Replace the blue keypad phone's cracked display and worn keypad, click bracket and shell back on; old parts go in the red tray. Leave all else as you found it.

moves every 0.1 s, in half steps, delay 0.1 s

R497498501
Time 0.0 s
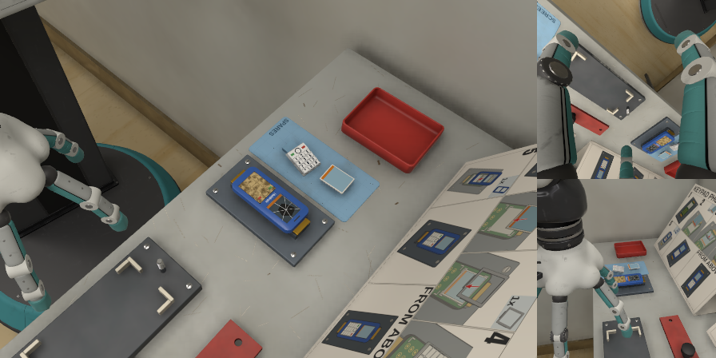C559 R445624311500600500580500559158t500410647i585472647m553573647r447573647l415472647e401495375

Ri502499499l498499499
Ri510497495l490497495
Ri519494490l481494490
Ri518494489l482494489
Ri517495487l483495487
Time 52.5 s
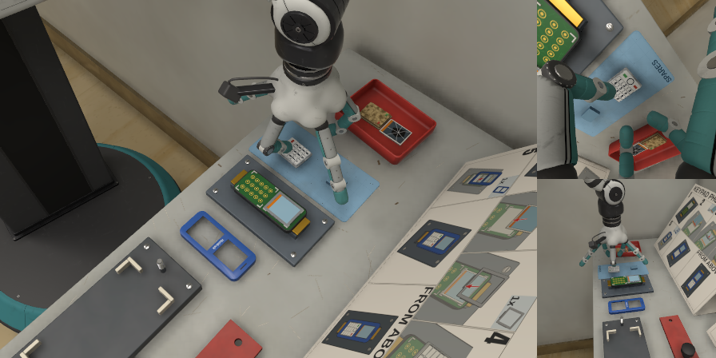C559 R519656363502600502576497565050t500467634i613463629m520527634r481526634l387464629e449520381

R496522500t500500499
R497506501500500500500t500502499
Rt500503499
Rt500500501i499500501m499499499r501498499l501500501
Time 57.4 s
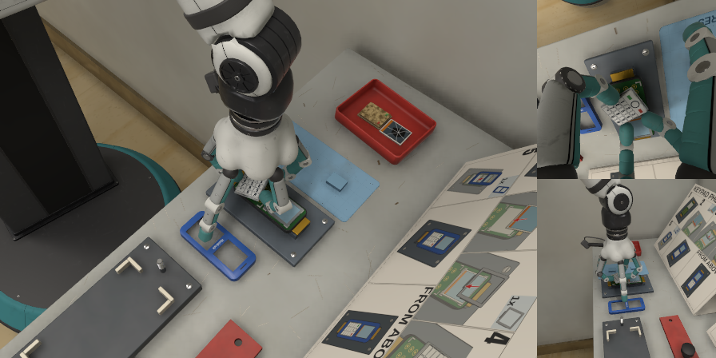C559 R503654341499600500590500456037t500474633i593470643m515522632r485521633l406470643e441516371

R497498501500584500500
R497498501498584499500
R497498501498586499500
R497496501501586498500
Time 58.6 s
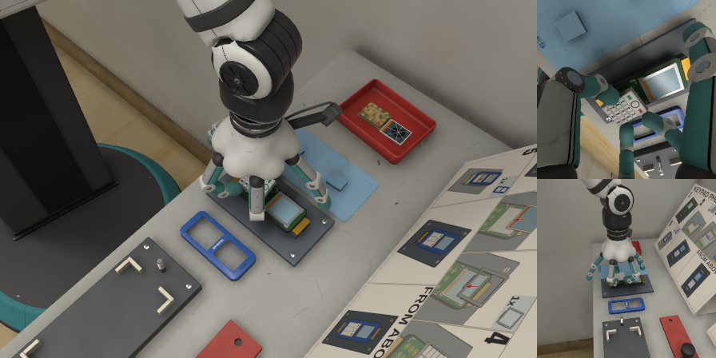C559 R503655341499600501440500420037t500474633i593470643m515522632r485521633l406470643e442516371

R497504501498514499500
hold
R497500501
hold
hold
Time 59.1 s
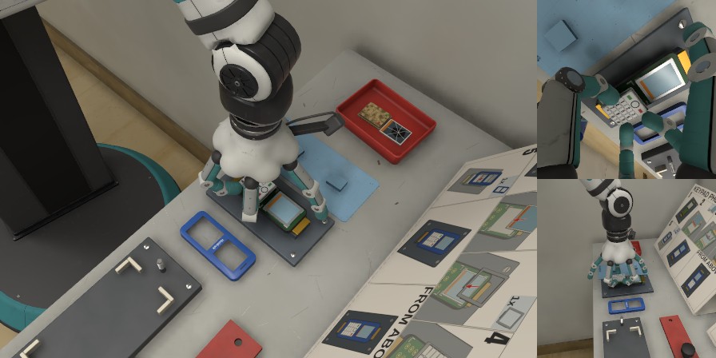C559 R503656341500600500435500424037t500474633i593470643m515522632r485521633l406470643e442517371

R497504501
R497510501501502498500
R497508501
R497504501
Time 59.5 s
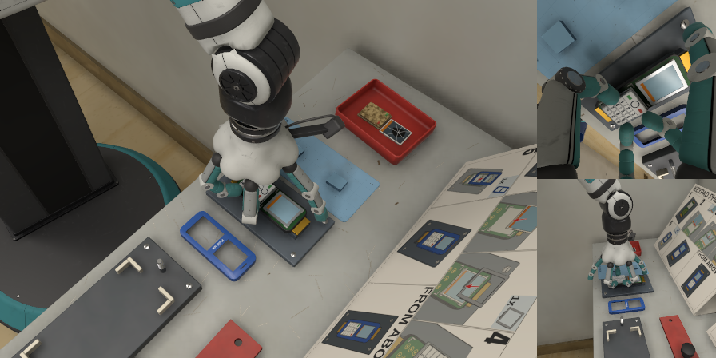C559 R503657341500600500434500425037t500474633i593470643m515522632r485521633l406470643e443517371

hold
hold
hold
R497500501t500503499m501498500r500498500
Rt500500499m500499500r501500500
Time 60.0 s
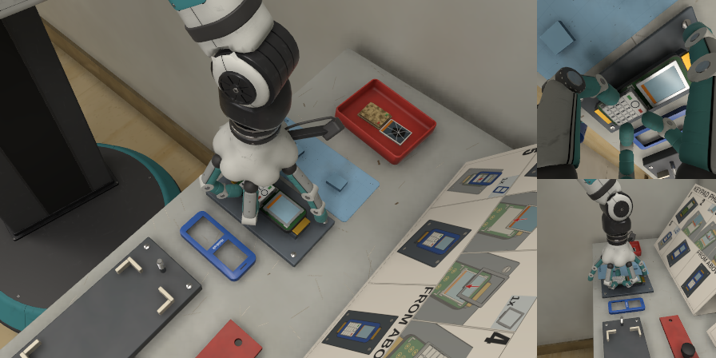C559 R503658341500600500434500425037t500474633i593470643m515522633r485521633l406470643e443518370

Rt500499500m500501500r500501500
Rm500501500r499501500
Rt500498500m501502500
Rt500498500r498502500
Rt500498500
Rm501501500
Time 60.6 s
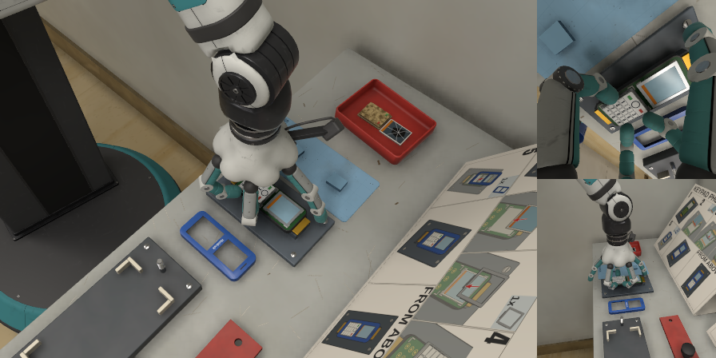C559 R503658341500600500434500425041t500471633i593470643m516523633r484523633l406470643e443518370

Rt500499500i507498496l494498496
Ri511496494l488496492
R498496499t500499500i511496493m501501500r499501500l486495491
R497490501t500496502i511497492m503504502r497504502l489496492
R497484501500498500500t500494504i509497493m504505504r496505504l493498494
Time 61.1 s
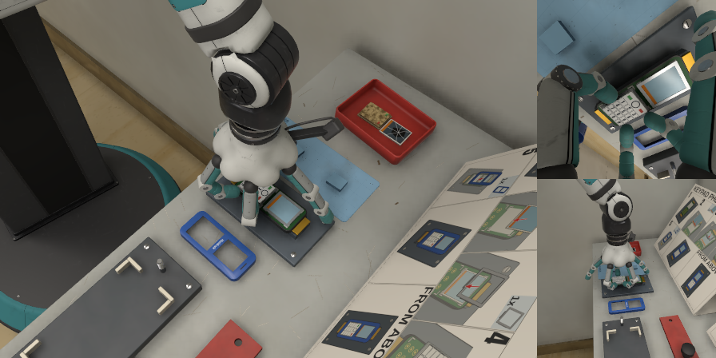C559 R503658341500600500434500425044t500470633i604466636m518524633r482524633l393465634e443517370

R497480501500490500500t500495504i507498494m503504504r497504504l497499497
R497476501500480500500l498499498
R496480500500472500500l496498496
R497484501500464500500i504499496l497499498
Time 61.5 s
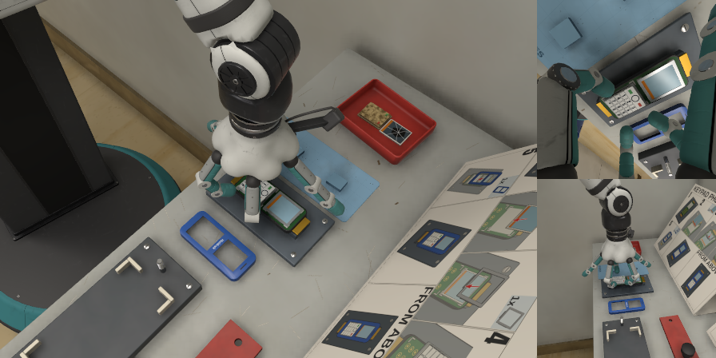C559 R503654341500600500442500418056t500464637i610465632m521529637r479529637l392465633e441515371

R497492501500450500500i504499496
R497496501500438500500l497499497
R497498501500426500500l497499497
R498498499500414500500
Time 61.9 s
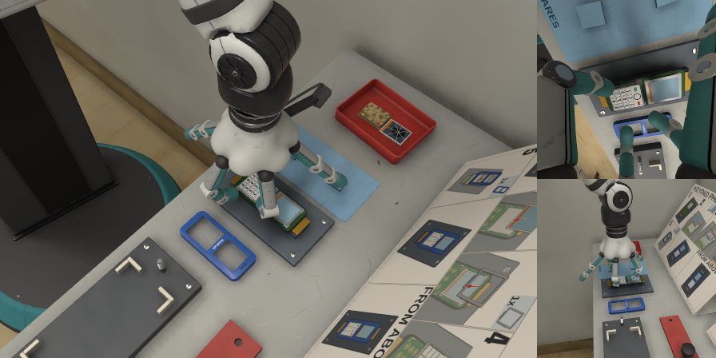C559 R503652341500600500480500402056t500464637i610465632m521529637r479529637l389464630e441515372

R498498499500408500500
R497498501500406500500
R497498501500404500500
R497498501500404500500
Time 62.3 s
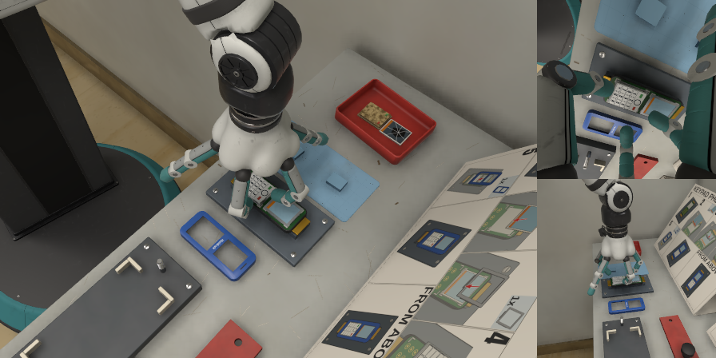C559 R503652341500600500540500408056t500464637i609465632m521529637r479529637l387463629e441515372

R497498501500406500500
R497498501500406500500
R497498501500406500500
R496498500500408500500
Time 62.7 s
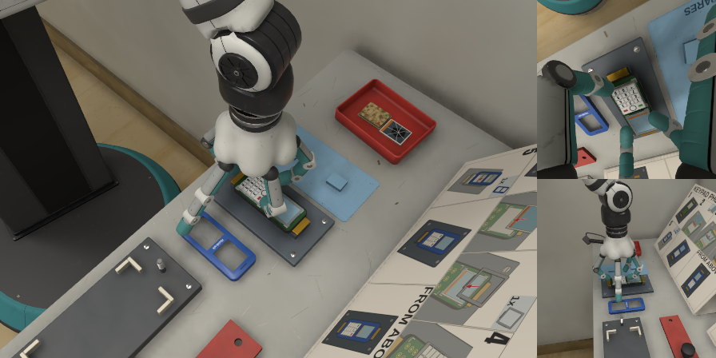C559 R503652341500600500594500466056t500464637i609465632m521529637r479529637l387463629e441515372

R496498500500420500500
R497498498500432500500
R492496491500446500500
R484496480500458500500
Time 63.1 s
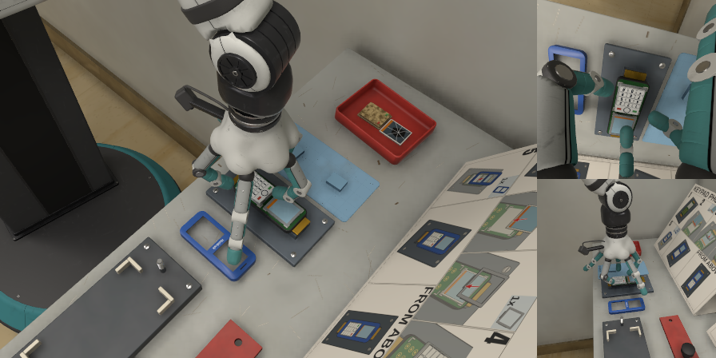C559 R503652341500600500598500518056t500464637i609465632m521529637r479529637l387463629e440515372

R475496463500462500500
R467498449500462500500
R462504444500462500500
R463512447500462500500
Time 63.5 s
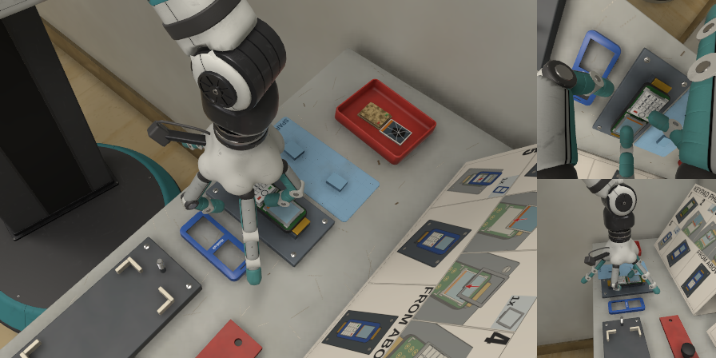C559 R498652334500600500588500548056t500464637i609465632m521529637r479529637l387463629e438514368

R471522458500464500500
R479526472500466500500
R489524487498474499500
R496518495498486499500
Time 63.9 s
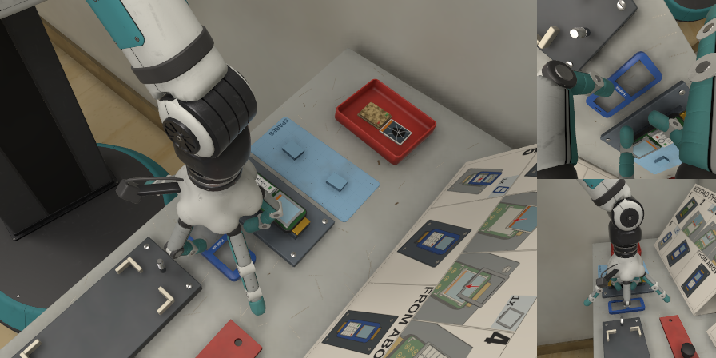C559 R492657324500600501571500570056t500464637i609465632m521529637r479529637l387463629e437517362

R497508501
R497500501
R497498501500500500500
hold
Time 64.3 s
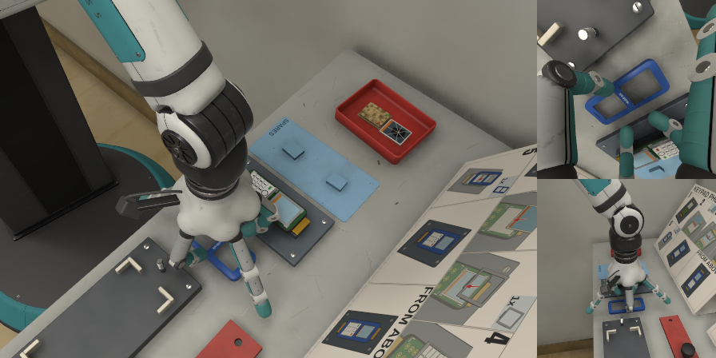C559 R492659324500600500567500575056t500464637i609465632m521529637r479529637l387463629e438518361

R497500501
R494512499
R491524500500498500500
R494524499
R497518498
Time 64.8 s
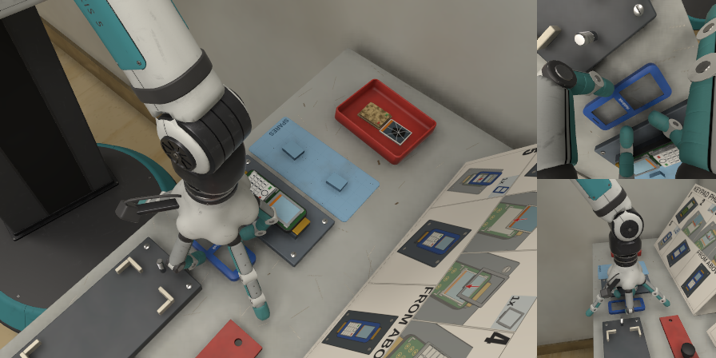C559 R491663324500600500566500575056t500464637i609465632m521529637r479529637l387463629e440521360

R497508501
R496504503
hold
hold
Rt500503496m498498496r502498496
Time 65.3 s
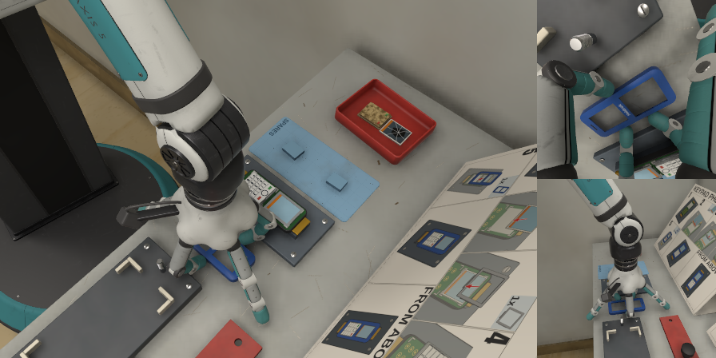C559 R491664323500600500566500575055t500465637i609465632m521529637r479528637l387463629e440521359

Rt500504496m497496496r503496496
hold
Rt500500502i503499497m499499501r501499501l501500501
Rt500503501i500499500m499498500r502498500l505502505
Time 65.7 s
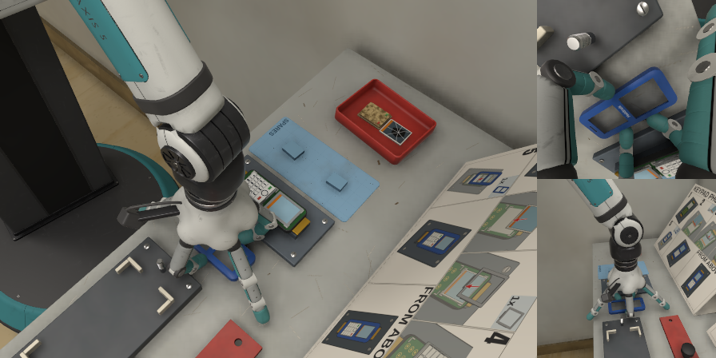C559 R491665323500600500566500575051t500466634i609465632m520527634r480527634l387463629e440521359

Ri497501502l506502505
R496500500t500503499i496501503m498497498r502497498l506502505
R496498500t500503498i495502504l506502505
R496494500i494502505l506502505
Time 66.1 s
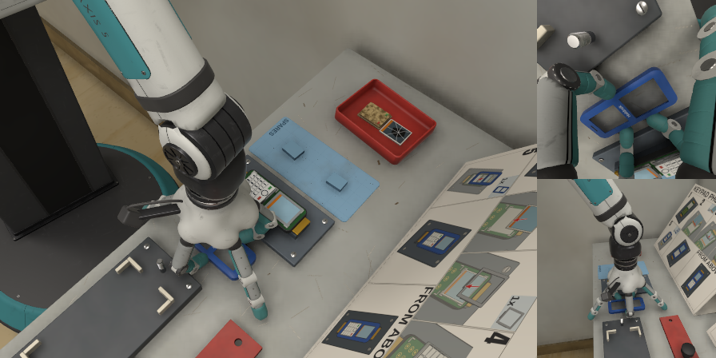C559 R491665324500600500566501575050t500467636i606466635m519527634r481527635l394465635e440521360

R497492498i494502504l506502505
R497488498
R496484500i499500501m499497499l501501501
R497486501i497501502l499500499
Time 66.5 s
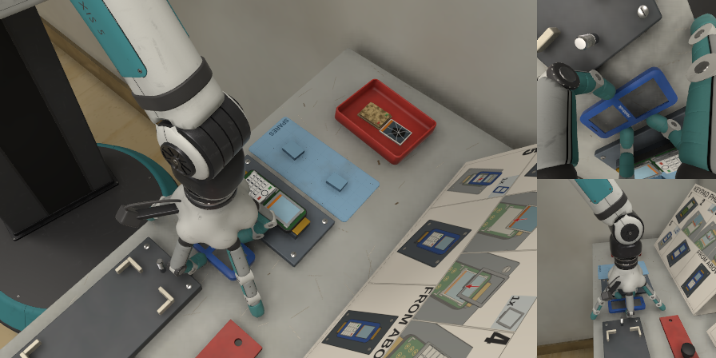C559 R491663323500600500566500575050t500467635i599468640m519527634r481527634l399467639e440520360

hold
Ri501500499
R497496501
R497496501
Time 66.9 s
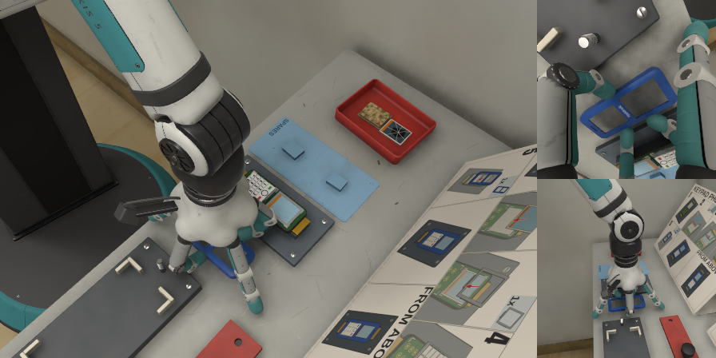C559 R491662323500600500566500575050t500467635i595469643m519527634r481527634l402468641e439519360

R499486502
R503466504
R517454519
R542458540m499497499r500496499
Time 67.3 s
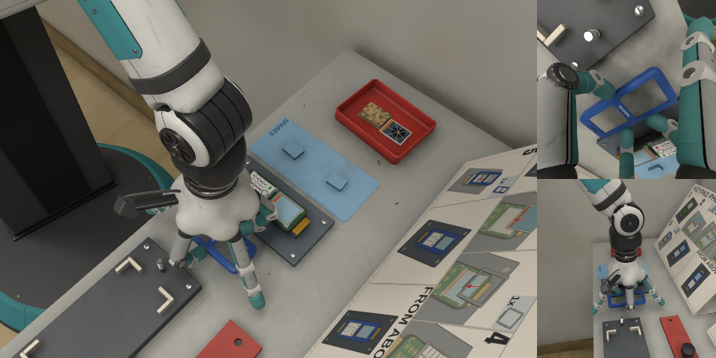C559 R492657324500600500566500575050t500467635i597469642m519527634r481527634l402468641e438518362

R559476554500502500500
R568494559
R557510550
R534524533
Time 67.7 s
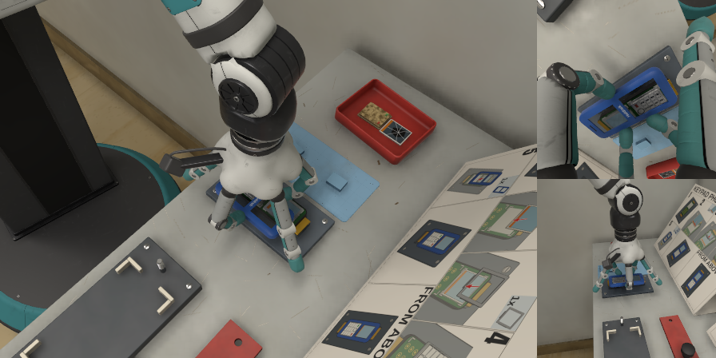C559 R506653335500600500567501575050t500466635i597469642m519527634r480526634l402468641e441517368

R513524514
R502516505501502498500
R499506502
R497502501
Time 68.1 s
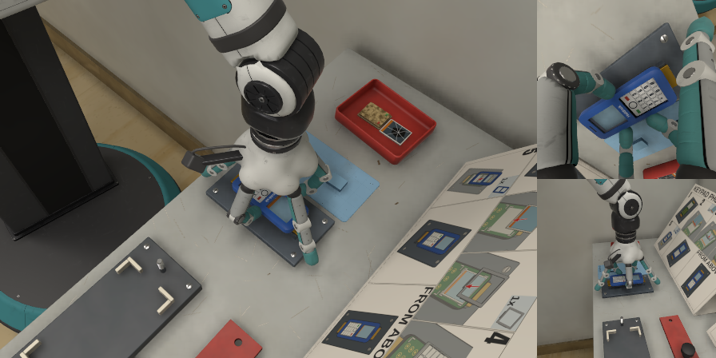C559 R509658338500600500567500574050t500467635i597469642m519527634r480526634l402468641e446521369

hold
hold
Rt500502499i502499498m500499500r501499500l498499499
Rt500499500i501500500m499500500r500500501l499500500
Rt500499501m500500501
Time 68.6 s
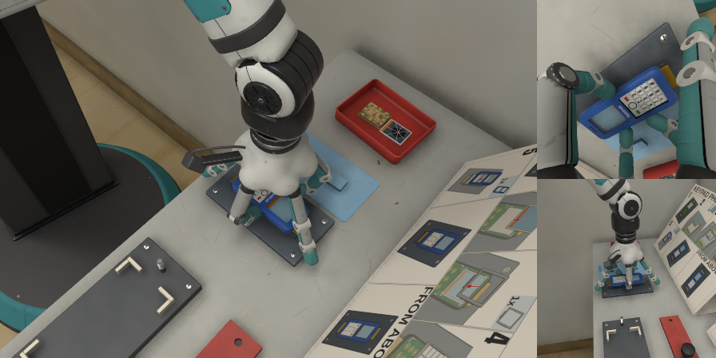C559 R509658338500600500567500574051t500466635i597469642m519527634r481527634l401468641e446521369

Rm501501501r499501501
Rt500500501m501501502r499501502
Rt500499501m501501502r498501502l498499499
Rt500496504m502502504r497503505
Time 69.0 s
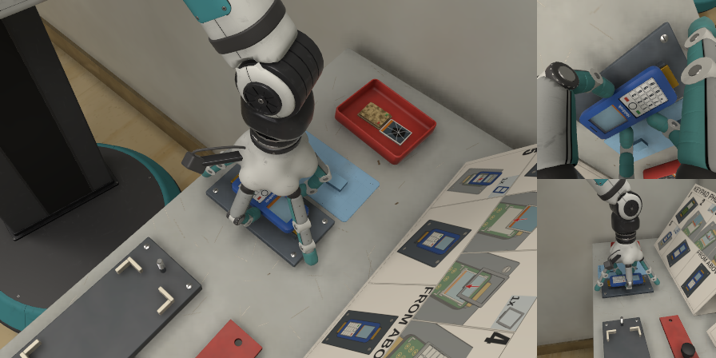C559 R509658338500600500567500574054t500465637i598469641m520528636r480528636l403469642e446521369

Rr498502503
Rt500498502i505498497l495498497
Ri509497493m501501501l491497493
R497494501l493498495
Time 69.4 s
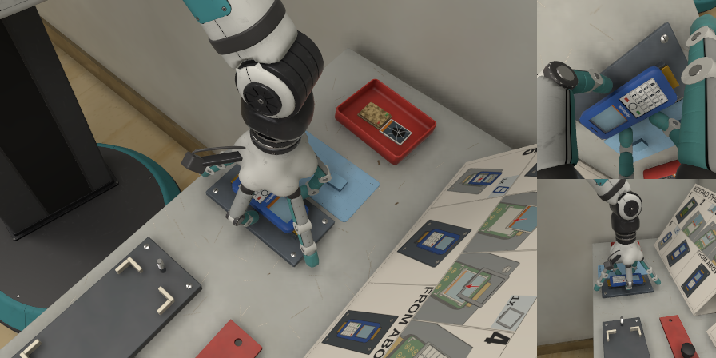C559 R509658338500600500567500574060t500461640i601467639m522530639r477530640l399467639e446521369

R497486501i504498497
R496482500500498500500i510497492l496499496
R493484501500496500500i508497493l495498495
R494488499i506498494l494498494
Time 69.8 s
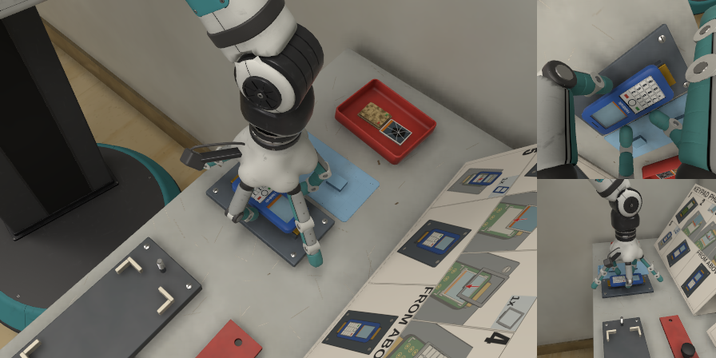C559 R509656338500600500566500575060t500462640i608465634m522530640r477530640l393465634e445520369

hold
Ri504499496
Ri502499498
hold
Rt500504495i504499496m498498496r502498496
Rt500508493m496495493r504495493
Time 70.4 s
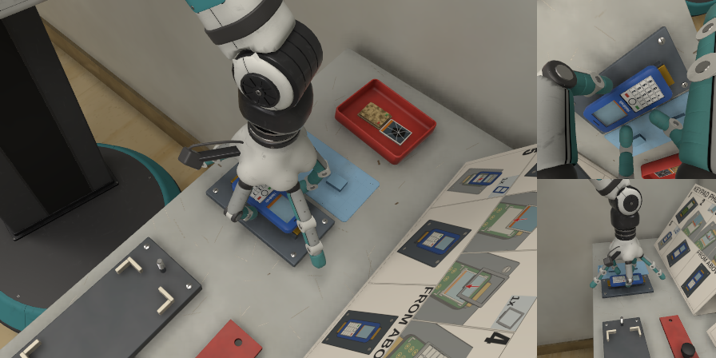C559 R508655338500600500566500575060t500462640i609465633m522530640r477530640l388464629e444519370

Rt500510494m495493494r506493494
Rm498496497r503496497
Rm498497499r502497499
Rt500497499m498498499r502498499
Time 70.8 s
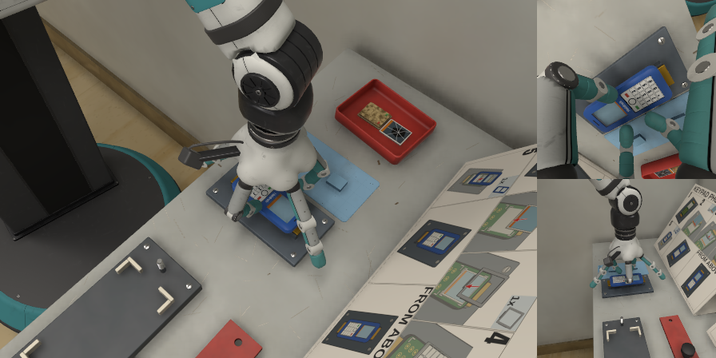C559 R508655338500600500566500575043t500472633i609465633m518524633r482524633l388464629e444519370

Rt500497500
Rt500499500
Rt500502500
Rt500503500m500499500
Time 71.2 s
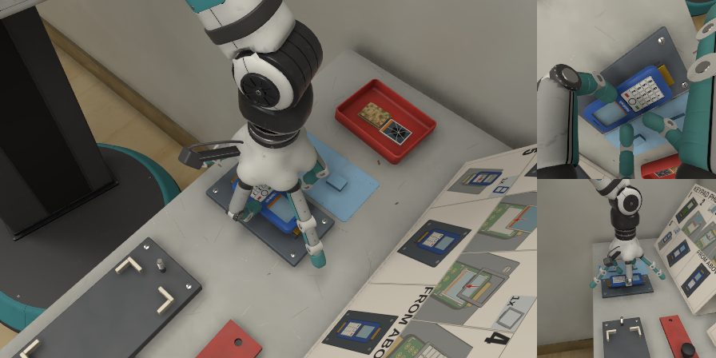C559 R508655338500600500566500575041t500470633i609465633m516523632r484522632l388464629e444519370

hold
Rt500503499i502499498m499498499r501498499l501500501
R497500501t500501500i504498496m500500501r500499500l499500500
R497504501m500500501
R497506501
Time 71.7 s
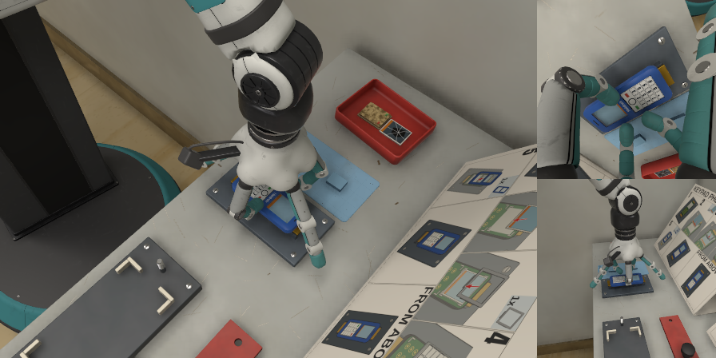C559 R508655338500600500566500575037t500474632i609465633m516521632r485521632l387463629e444519369

R497506501t500499500
R497506501i503499497m500500499
R497508501
R497510501
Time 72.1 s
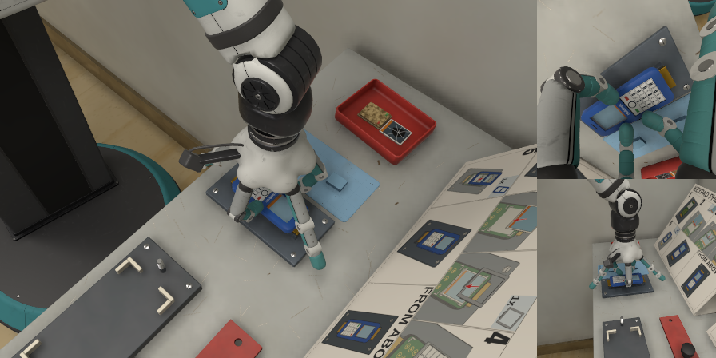C559 R508657338500600500566500575038t500473632i611464631m516521632r484521632l387463629e445520369

R497512501t500500501m500501501r500501501
R497516501
R497520501t500499501i501500499
R496520500t500501500i500501500m499500500r500499500l502500501
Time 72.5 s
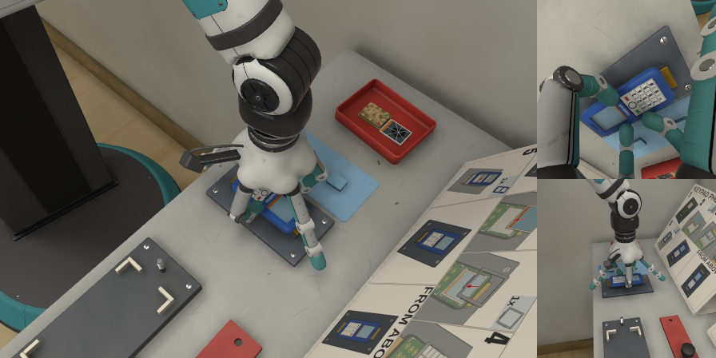C559 R509657338500600500566500575037t500473631i612464630m516521631r485521631l387464629e446521369

R496518500t500503499i497501503m498499500r501498499l505501504
Rt500504499i494502505m498498500r502497499l506502505
Rt500504500i494502505r502496500l506502505
Rt500501501i494502505r501497501l506502505
